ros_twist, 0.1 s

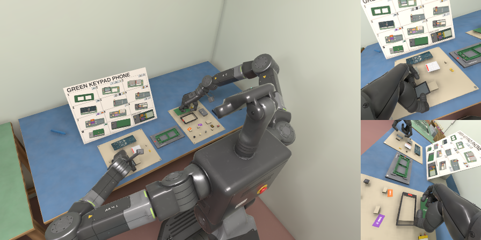R 516 -178 46, 0 0 -100, 35 93 0, 13, tips 17 28 106, 18 67 108, 6 44 74, -10 40 66, -22 39 60. L 379 244 20, 1 -39 -92, -100 -5 1, 25, tips 16 -19 107, 16 -75 107, 6 -44 74, -10 -40 66, -21 -39 60. Base. Camera -212 437 1015, 53 -41 -74, -54 -84 9

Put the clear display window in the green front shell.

right_twist: {linear: {x: 0.000, y: 0.000, z: 0.000}, angular: {x: 0.00, y: 0.00, z: 0.00}}
right_gripper: {position: 0.012}
right_thumb: {thumb_x: 0.000, thumb_y: 0.000, thumb_z: 0.000}
right_index: {index_x: 0.000, index_y: 0.000, index_z: 0.000}
right_middle: {middle_x: 0.000, middle_y: 0.000, middle_z: 0.000}
right_ring: {ring_x: 0.000, ring_y: 0.000, ring_z: 0.000}
right_little: {little_x: 0.000, little_y: 0.000, little_z: 0.000}
left_twist: {linear: {x: 0.000, y: 0.000, z: 0.000}, angular: {x: 0.00, y: 0.00, z: 0.00}}
left_gripper: {position: 0.026}
left_thumb: {thumb_x: 0.000, thumb_y: 0.000, thumb_z: 0.000}
left_index: {index_x: 0.000, index_y: 0.000, index_z: 0.000}
left_middle: {middle_x: 0.000, middle_y: 0.000, middle_z: 0.000}
left_ring: {ring_x: 0.000, ring_y: 0.000, ring_z: 0.000}
left_little: {little_x: 0.000, little_y: 0.000, little_z: 0.000}
cmd_vel: {linear: {x: 0.000, y: 0.000}, angular: {z: 0.00}}
